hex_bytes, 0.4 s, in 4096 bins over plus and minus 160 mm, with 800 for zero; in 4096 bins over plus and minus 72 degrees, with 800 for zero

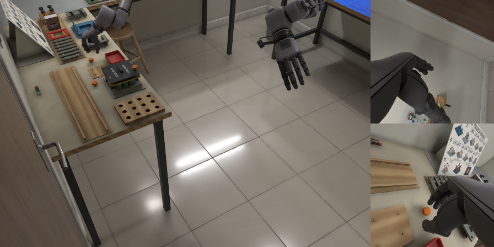R -486 891 1490, 1 100 0, -95 1 32, 33, tips 15 23 124, 23 71 126, 5 71 125, -11 40 65, -27 37 59. L 333 659 887, 39 78 -49, 32 39 87, 96, tips 15 12 123, 26 -105 124, 5 -106 125, -16 -106 122, -40 -102 103. Base. Camera 1778, -1 69 73, 100 2 0

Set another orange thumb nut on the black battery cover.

7789889307FC7F86EBA6B800800800800800800800800800800800800800800800800800800800800800000800800800800800800800800800800800800800800800800800800
